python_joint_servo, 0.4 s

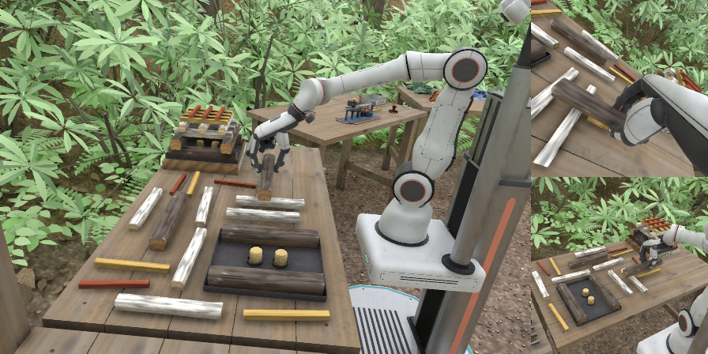R joints 20 -14 127 10 40 -43, 514 -100 98, -1 0 -100, 100 -2 -1, 34, tips 22 39 176, 34 95 178, 9 95 177, -14 61 80, -31 59 72. Torso joints 339. Base. Camera 493 1058 600, 2 -91 -42, -100 -5 6
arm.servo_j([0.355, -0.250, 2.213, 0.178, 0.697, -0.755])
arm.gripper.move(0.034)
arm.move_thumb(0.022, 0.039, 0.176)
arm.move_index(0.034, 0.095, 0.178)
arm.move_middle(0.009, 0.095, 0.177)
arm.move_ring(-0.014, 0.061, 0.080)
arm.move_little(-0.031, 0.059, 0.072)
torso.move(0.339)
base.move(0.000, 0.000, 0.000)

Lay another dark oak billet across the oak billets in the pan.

arm.servo_j([0.083, -0.207, 2.154, -0.072, 0.642, -0.301])
arm.gripper.move(0.019)
arm.move_thumb(0.025, 0.067, 0.167)
arm.move_index(0.032, 0.080, 0.174)
arm.move_middle(0.009, 0.082, 0.172)
arm.move_ring(-0.014, 0.062, 0.079)
arm.move_little(-0.030, 0.059, 0.072)
